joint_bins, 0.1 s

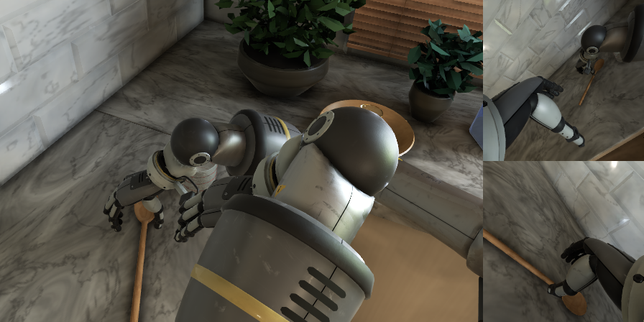R joints 108 35 -61 84 66 -72 16, 801 -121 70, 2 1 -100, 88 47 3, 54, tips 13 6 105, 17 73 106, 3 73 105, -11 73 102, -22 70 93. L joints 137 16 -62 107 75 -116 83, 586 -27 266, 0 0 -100, -100 0 0, 81, tips 13 10 103, 18 -89 104, 3 -89 105, -11 -90 102, -24 -88 86. Torso joints 132. Camera 478 251 657, 26 -69 -67, -92 -40 5

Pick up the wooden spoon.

128 127 128 127 128 128 128 170 128 128 128 128 128 128 128 128 128 128 128 128 128 128 128 128 128 128 128 128 128 128 255 128 128 128 128 128 128 128 128 128 128 128 128 128 128 128 128
